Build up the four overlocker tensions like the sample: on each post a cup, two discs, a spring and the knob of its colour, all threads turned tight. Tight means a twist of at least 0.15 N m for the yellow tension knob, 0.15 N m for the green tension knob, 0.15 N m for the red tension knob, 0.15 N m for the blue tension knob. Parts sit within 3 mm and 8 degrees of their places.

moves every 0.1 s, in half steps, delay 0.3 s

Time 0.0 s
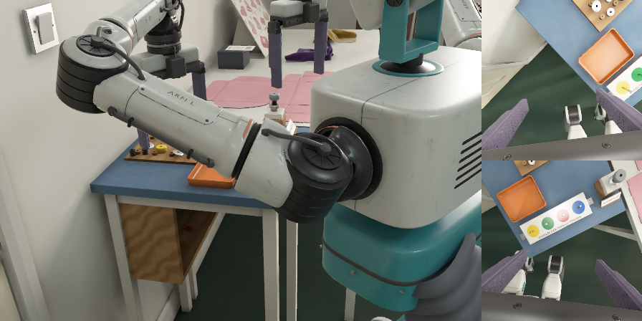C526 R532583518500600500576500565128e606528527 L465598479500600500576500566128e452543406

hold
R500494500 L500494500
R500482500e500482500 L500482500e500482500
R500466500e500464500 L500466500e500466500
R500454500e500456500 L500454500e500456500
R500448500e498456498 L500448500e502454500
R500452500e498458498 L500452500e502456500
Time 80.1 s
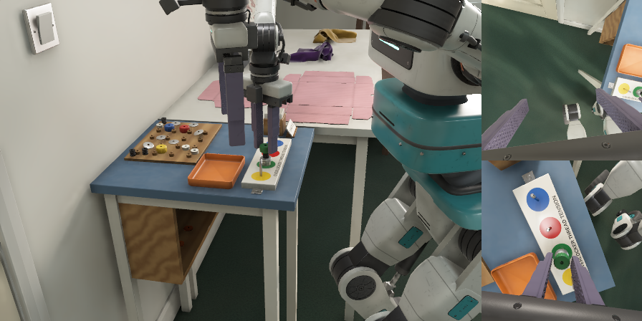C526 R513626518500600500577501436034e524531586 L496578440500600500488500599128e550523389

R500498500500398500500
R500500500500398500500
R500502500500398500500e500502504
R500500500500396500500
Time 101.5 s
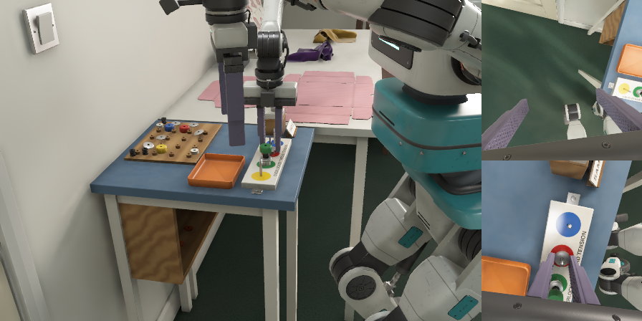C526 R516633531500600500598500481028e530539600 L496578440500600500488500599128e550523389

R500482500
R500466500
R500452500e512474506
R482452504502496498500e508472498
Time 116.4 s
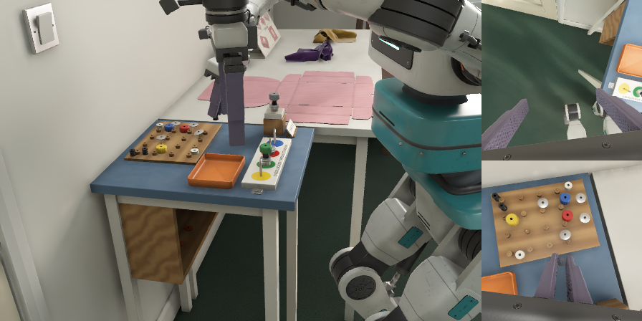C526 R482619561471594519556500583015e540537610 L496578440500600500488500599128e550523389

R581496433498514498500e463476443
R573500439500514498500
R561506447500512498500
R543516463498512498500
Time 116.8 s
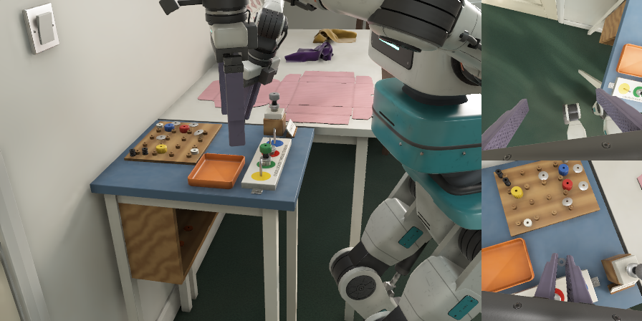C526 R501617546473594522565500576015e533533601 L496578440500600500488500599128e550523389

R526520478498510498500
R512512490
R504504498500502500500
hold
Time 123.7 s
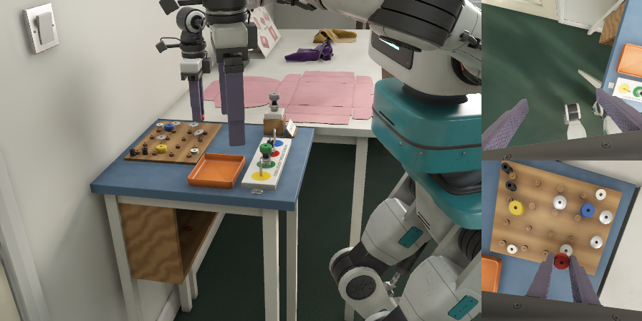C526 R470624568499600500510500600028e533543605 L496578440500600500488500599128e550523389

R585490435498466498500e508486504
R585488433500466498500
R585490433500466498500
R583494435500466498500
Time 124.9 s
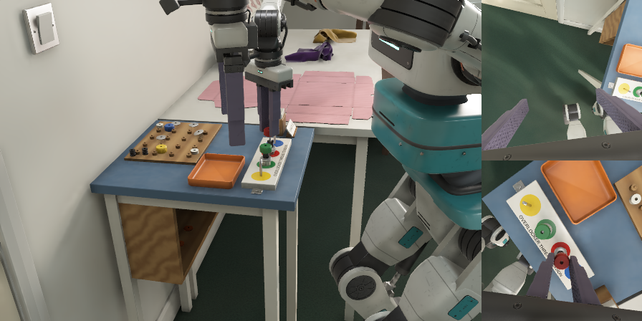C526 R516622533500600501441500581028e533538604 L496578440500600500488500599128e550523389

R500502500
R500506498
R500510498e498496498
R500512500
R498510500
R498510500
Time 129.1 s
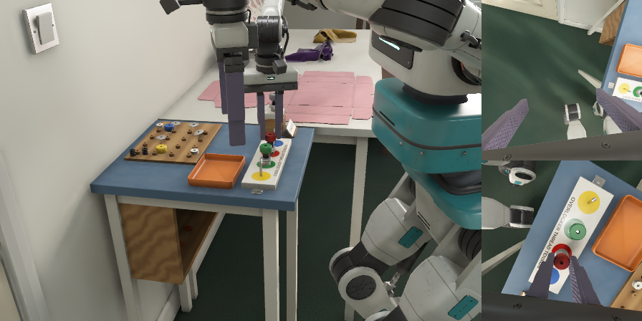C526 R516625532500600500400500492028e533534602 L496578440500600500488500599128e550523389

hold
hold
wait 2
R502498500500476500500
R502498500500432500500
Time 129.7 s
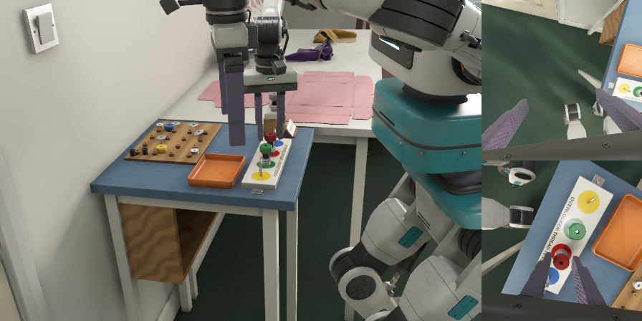C526 R516626532500600500400500492035e533534602 L496578440500600500488500599128e550523389

R500500500500402500500
R500500500500394500500e500500500
R500500500500394500500
R500500500500392500500
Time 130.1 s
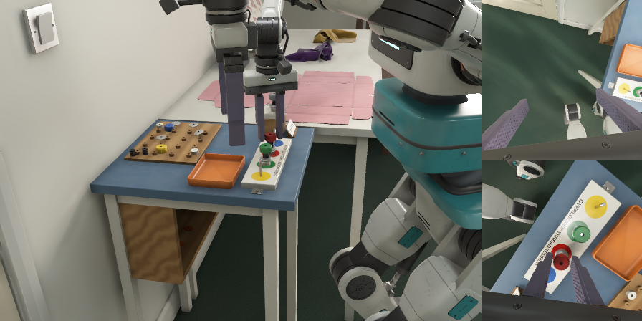C526 R516625532500600500405500468035e533535602 L496578440500600500488500599128e550523389

R500500502500392500500
R500500500500394500500e500502502
R500500500500392500500
R498500500500392502500
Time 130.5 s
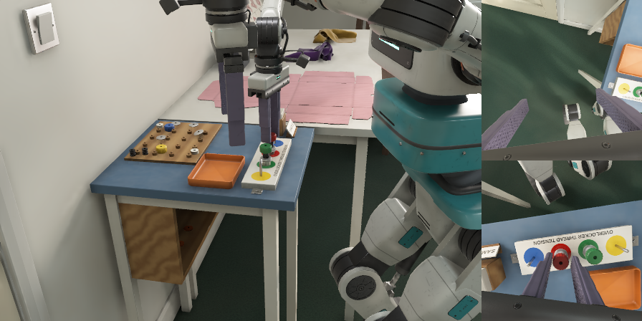C526 R516625532500600500458500409035e533536602 L496578440500600500488500599128e550523389

R498502500500394500500e500500502
R500502500500392500500
R500500500500392500500
R500500500500394500500
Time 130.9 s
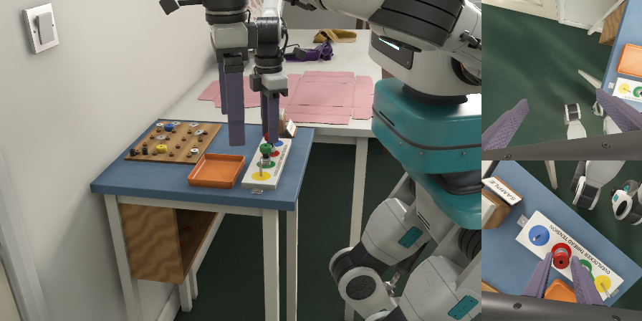C526 R516625532500600500538500408035e533537602 L496578440500600500488500599128e550523389

R500500500500394500500e500500500
R500500500500392500500
R500500500500392500500
R500500500500392500500e500502500
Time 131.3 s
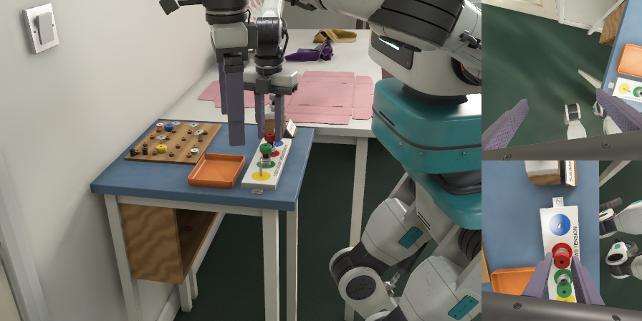C526 R516626532500600500594500465035e532538603 L496578440500600500488500599128e550523389

R500500500500392500500
R500500500500392500500
R500500500500394500500e500500500
R500500502500394500500
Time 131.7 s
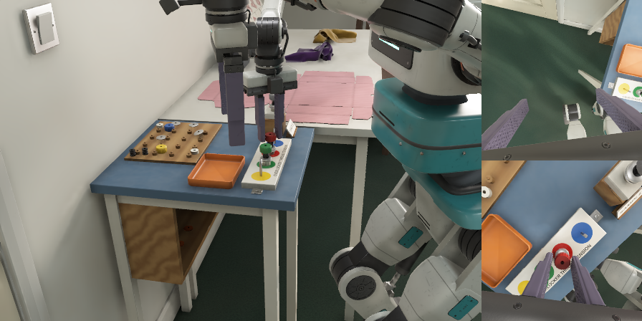C526 R516626532500600500589500545035e533538603 L496578440500600500488500599128e550523389

R502500500500392500500
R502500500502392500500
R500500500502392500500e498498498
R498500500500392500500
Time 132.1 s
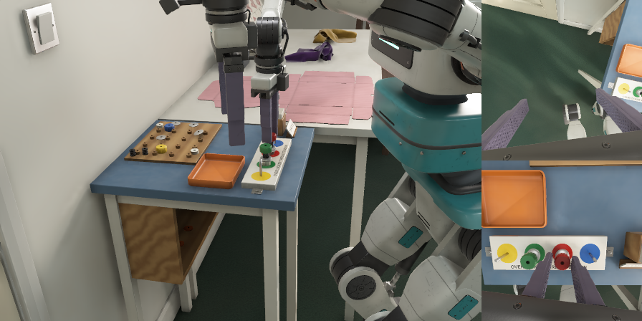C526 R516625532500600500528500596035e533539603 L496578440500600500488500599128e550523389

R498500500500394500500
R500500502500394500500e500500498
R500500500500418500500
R500500500500460500500
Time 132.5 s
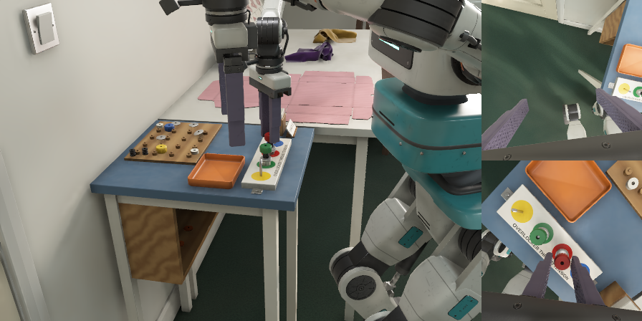C526 R516625532500600500448500586035e533540603 L496578440500600500488500599128e550523389

R500500500
hold
R500500500500502500486
hold
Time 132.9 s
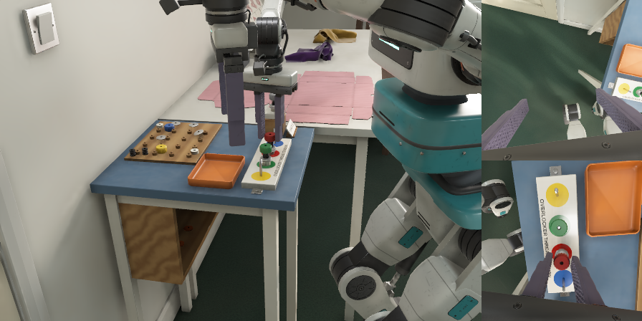C526 R516626532500600500410500543035e533540604 L496578440500600500488500599128e550523389

R500500500500500500500
hold
hold
hold
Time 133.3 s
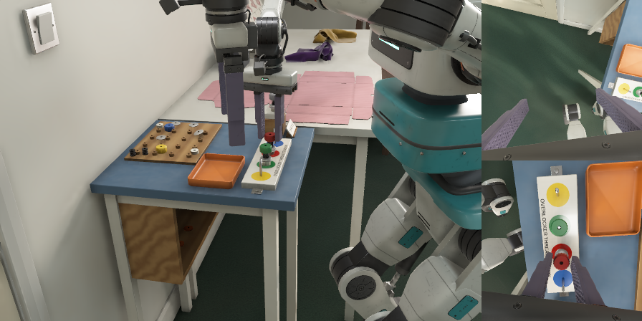C526 R516626532500600500410500543035e533540604 L496578440500600500488500599128e550523389

hold
R500500500500500500492
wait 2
R500500500500546500500
R500500500500592500500
R500500500500606500500e500494498
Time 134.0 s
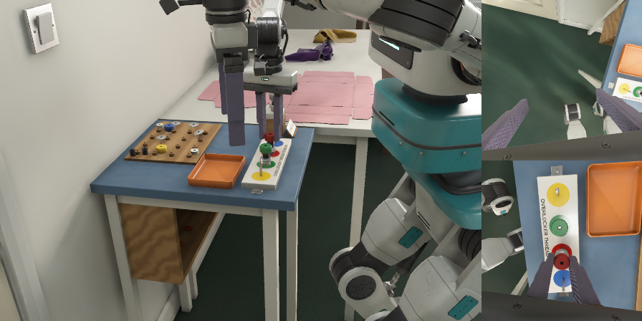C526 R516626532500600500410500543028e533540603 L496578440500600500488500599128e550523389

R500500500500606500500
R500500500500608500500
R500500500500608500500e500496498
R500500500500606500500
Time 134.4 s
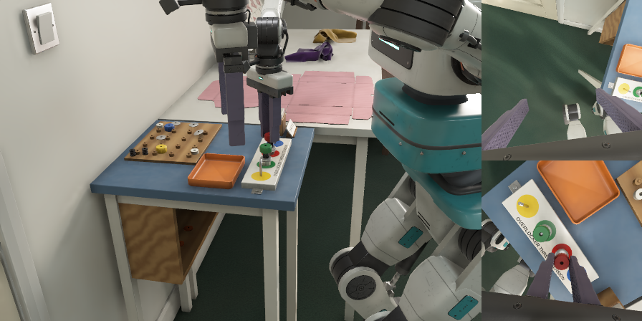C526 R516626532500600500454500589028e533539603 L496578440500600500488500599128e550523389

R500500500500608500500
R500500498500608500500e498494496
R500500498500608500500
R500500498500608500500
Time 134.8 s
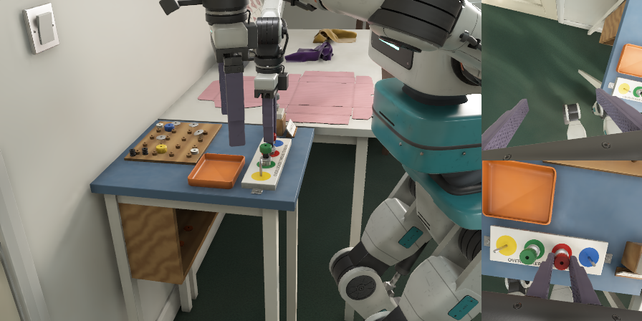C526 R516626533500600500534500594028e533539603 L496578440500600500488500599128e550523389

R500500498500608500500e500496500
R500500498500606500500
R500500498500606500500
R500500498500608500500e500494500
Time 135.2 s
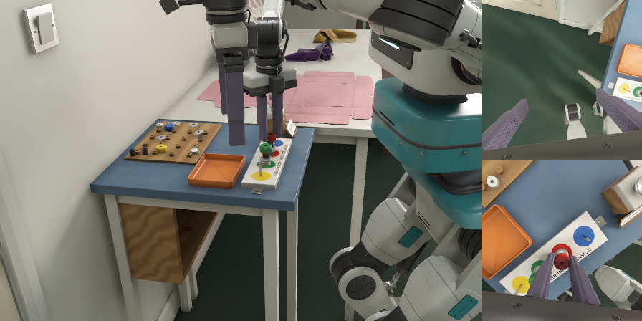C526 R516626533500600500592500539028e533538603 L496578440500600500488500599128e550523389

R498500498498608500500
R498500498500608500500
R498500498500608500500e500494500
R498500498498608500500
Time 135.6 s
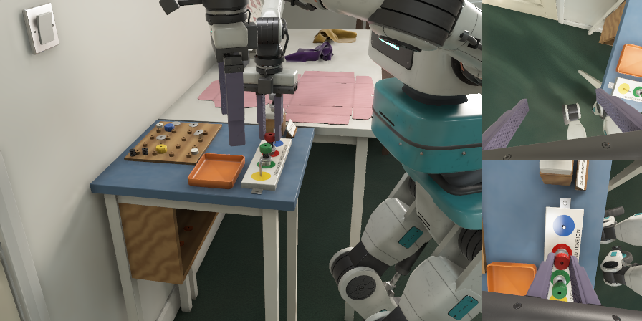C526 R516626533500600500591500459028e533538603 L496578440500600500488500599128e550523389

R498500498500608502500
R498500498500608502500e500494498
R498500498500606502500
R498500500500606500500
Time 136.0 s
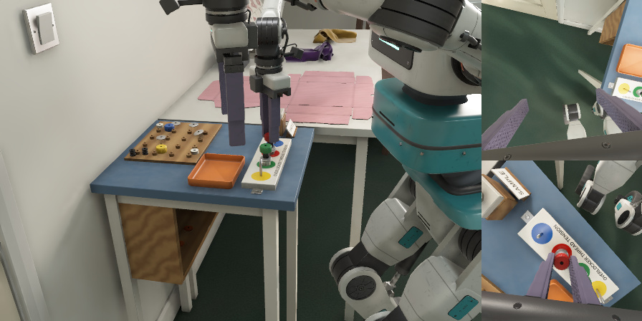C526 R516626533500600500532500405028e533537603 L496578440500600500488500599128e550523389

R498500500500608500500e500492498
R498500500500608502500
R498500500500608502500
R498500500500608500500e500494498
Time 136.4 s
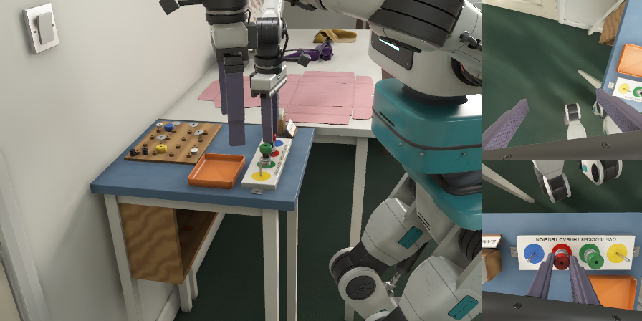C526 R516626532501600500452500412028e533536602 L496578440500600500488500599128e550523389

R498500500500600500500
R498500500500562500500
hold
hold
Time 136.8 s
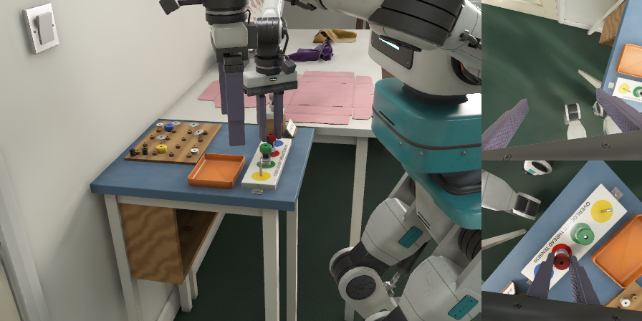C526 R516626532500600500403500475028e533535602 L496578440500600500488500599128e550523389

R498500500500500500500
hold
R498500500500500500510
R498500500500498500507
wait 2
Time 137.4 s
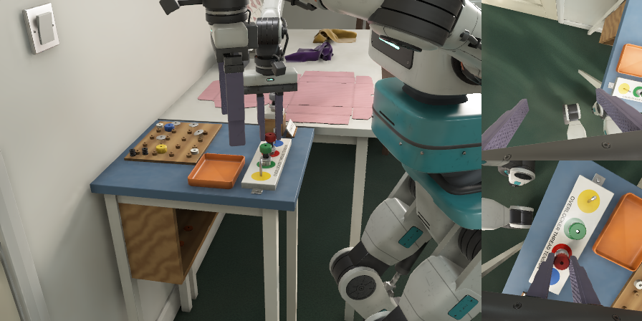C526 R516626532500600500400500493028e533534602 L496578440500600500488500599128e550523389

R502500500500492500500
R502500500500454500500
R500500500500414500500
R500500502500396500500e502500502
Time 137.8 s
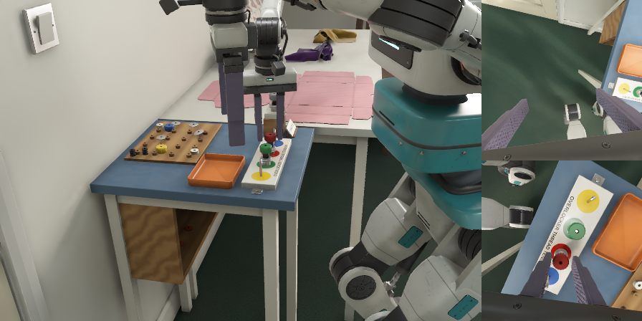C526 R516626532500600500400500492035e533535602 L496578440500600500488500599128e550523389

R500500500500394500500
R502500500500392500500
R500500500500392500500
R500500500500392500500e500500500
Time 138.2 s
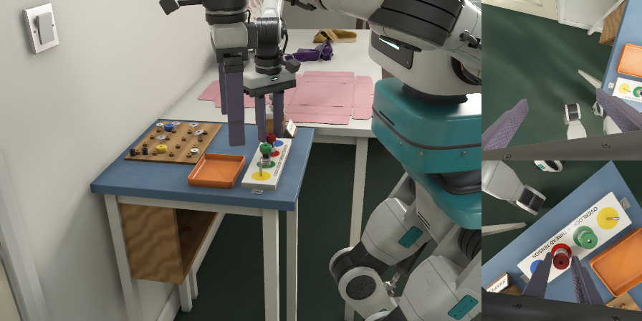C526 R516626532500600500419500442035e533535602 L496578440500600500488500599128e550523389

R500500500500394500500
R500500500500394500500
R500500500500392500500e500502502
R500500500500392500500
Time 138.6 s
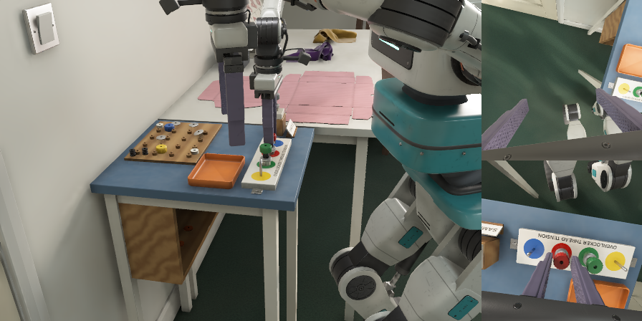C526 R516626532500600500488500401035e533536602 L496578440500600500488500599128e550523389

R500500500500392500500
R500502500500392500500e500502502
R500500500500394500500
R500500500500394500500
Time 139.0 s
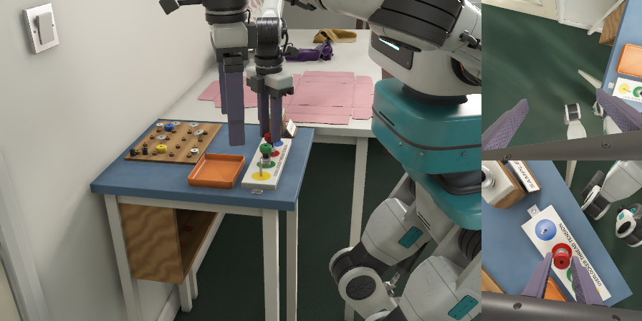C526 R516626532500600500564500423035e533537602 L496578440500600500488500599128e550523389

R500500500500392500500e502500504
R500500500500392500500
R500500500500392500500
R500500500500394498500
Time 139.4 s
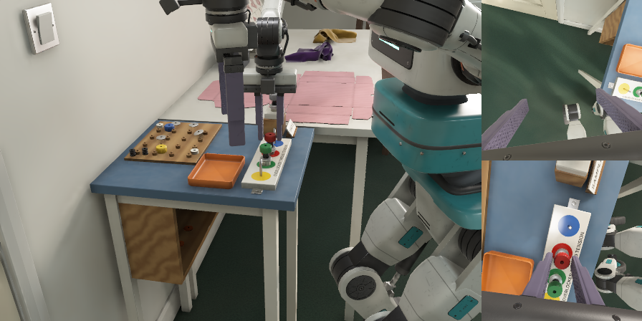C526 R516626532500600500600500505035e533538603 L496578440500600500488500599128e550523389

R500500500500394498500e498500496
R500500500500392500500
R500500500500392500500
R500500500500392500500e500500500
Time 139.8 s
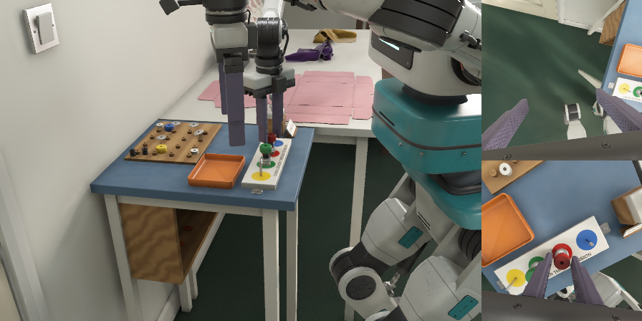C526 R516626532500600500572500570035e533539603 L496578440500600500488500599128e550523389

R500500500500392500500
R500500500500394500500
R500500500500394500500e500502502
R500500500500392500500
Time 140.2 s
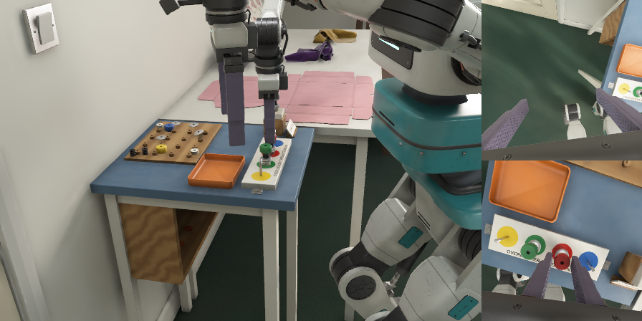C526 R516626532500600500497500600035e533539603 L496578440500600500488500599128e550523389

R500500500500400500500
R500500500500438500500
hold
hold
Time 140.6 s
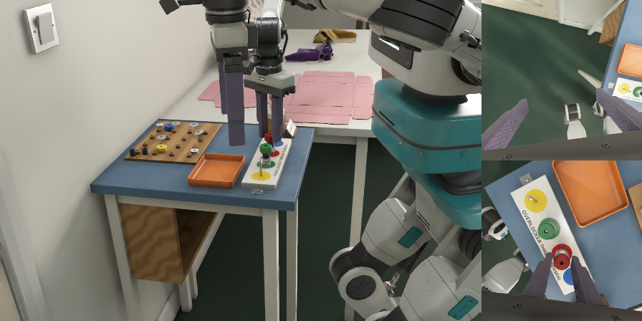C526 R516626532500600500425500566035e533540603 L496578440500600500488500599128e550523389

R500500500500500502486
hold
R500500500500500500500
hold
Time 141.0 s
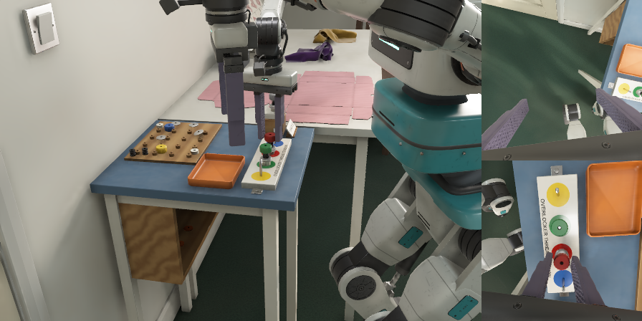C526 R516626532500600500410500543035e533541604 L496578440500600500488500599128e550523389

hold
hold
R500500500500500498492
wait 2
R500500500500546500500e500492498
R500500500500592500500
R500500500500606500500
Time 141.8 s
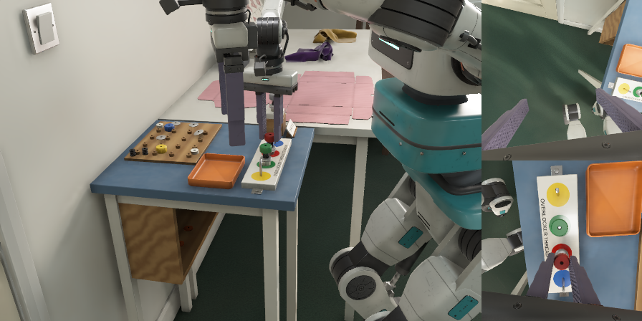C526 R516626532500600500410500543028e533541604 L496578440500600500488500599128e550523389

R500500500500606500500e500496500
R500500500500608500500
R500500500500608500500
R500500500500606500500e500496498
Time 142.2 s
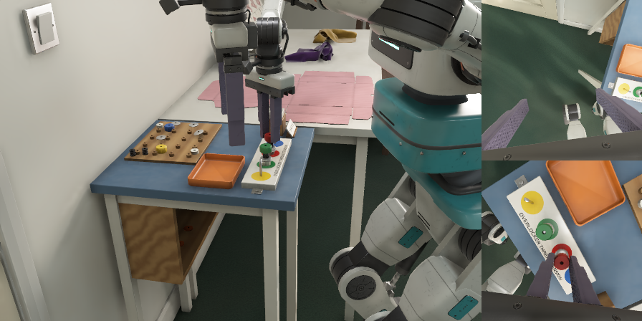C526 R516626532500600500446500584028e533540603 L496578440500600500488500599128e550523389

R500500498500606500500
R500500498500608500500
R500500498500608500500e500494500
R500500498500608500500
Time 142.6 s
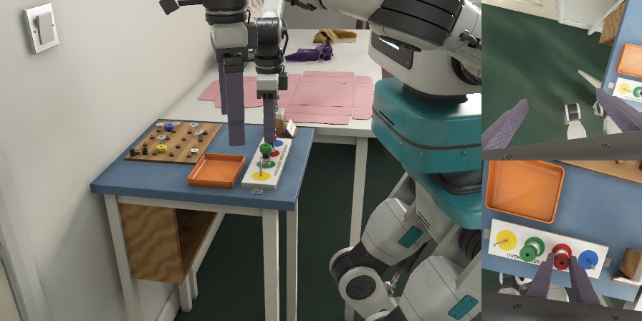C526 R516626533500600500524500597028e533539603 L496578440500600500488500599128e550523389

R500500498500608500500
R500500498500608500500e500494498
R500500498500606500500
R500500498500606500500
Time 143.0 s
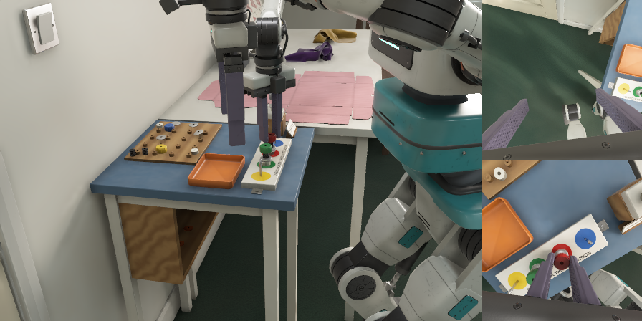C526 R516626533500600500588500548028e533538603 L496578440500600500488500599128e550523389

R498500498500608500500e500494500
R498500498500608500500
R498500498500608500500
R498500498500608502500
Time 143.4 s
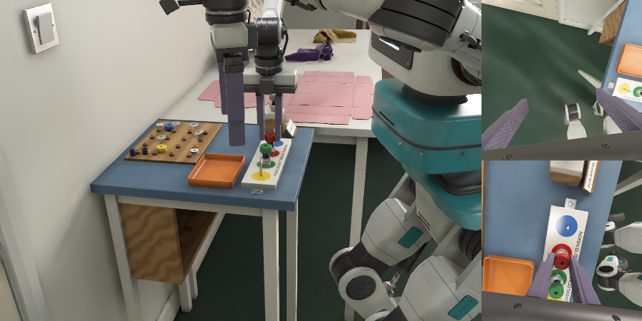C526 R516626533500600500595500469028e533538603 L496578440500600500488500599128e550523389

R498500498500606502500e500494498
R498500498500606502500
R498500498500608500500
R498500500500608500500e500492496
